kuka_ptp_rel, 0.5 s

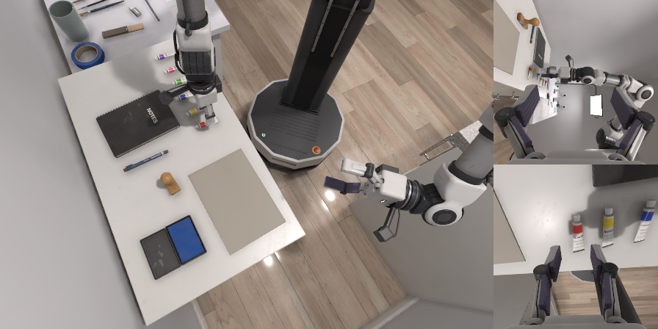R joints 117 10 107 -29 -10 67, 506 -305 74, 1 -1 -100, -73 -68 0, 42. L joints 99 1 66 89 -90 -57, 647 38 231, 0 -100 0, 0 0 100, 96. Torso joints 800. Camera 875 -103 753, -35 -6 -94, -29 96 5

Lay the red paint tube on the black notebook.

R: PTP_REL {A1 -0.03, A2 -0.08, A3 0.22, A4 -0.50, A5 0.25, A6 0.57}
L: PTP_REL {A1 0.05, A2 0.03, A3 0.11, A4 -0.02, A5 -0.02, A6 -0.07}
